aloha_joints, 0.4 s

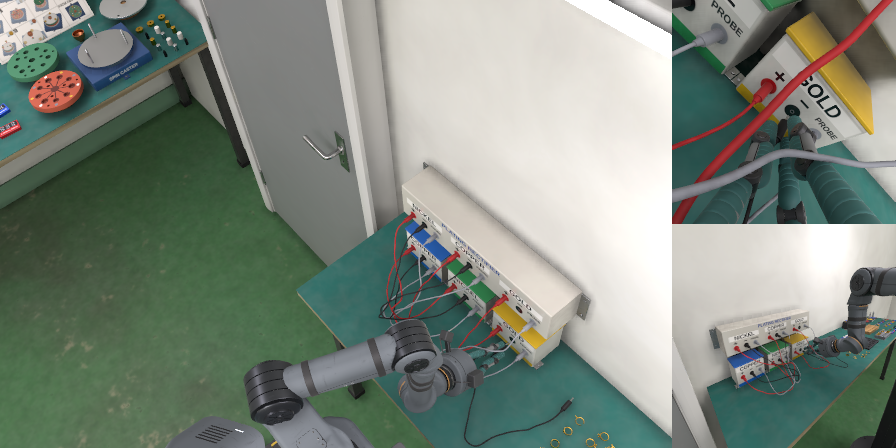R joints 0 112 80 108 2 -81 110, 109 -532 863, 1 -88 -47, 1 -47 88, 15. Torso joints 843. Base. Camera -430 100 2564, 53 -27 -80, -60 -79 -14
[0.002, 1.956, 1.388, 1.884, 0.031, -1.420, 1.919, 0.11, 0.843, 0.000, 0.000, 0.000]

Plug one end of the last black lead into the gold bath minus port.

[0.045, 1.920, 1.395, 1.900, 0.037, -1.445, 1.919, 0.00, 0.845, 0.000, 0.000, 0.000]
